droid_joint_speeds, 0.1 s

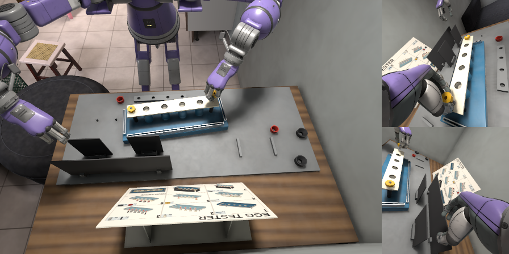R joints 122 41 -82 54 113 -74 -47, 649 -243 234, 0 0 -100, 53 85 0, 38, tips 15 20 124, 24 73 126, 6 74 125, -10 40 66. L joints 128 78 -99 116 98 -53 -9, 469 256 170, 0 0 -100, -71 71 0, 23, tips 15 -26 124, 24 -63 125, 7 -64 125, -10 -41 59. Torso joints 411. Base. Camera 966 133 797, -49 4 -87, 6 100 1

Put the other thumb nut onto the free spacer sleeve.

[0.00, 0.00, 0.00, 0.01, 0.00, 0.00, 0.00, 0.60, 0.000, 0.000, 0.000, 0.000, 0.000, 0.000, 0.000, 0.000, 0.000, 0.000, 0.000, 0.000, -0.05, 0.00, -0.02, 0.02, -0.06, 0.07, 0.02, 0.91, 0.000, 0.000, 0.000, 0.000, 0.000, 0.000, 0.000, 0.000, 0.000, 0.000, 0.000, 0.000, 0.000, 0.000, 0.000, 0.00]
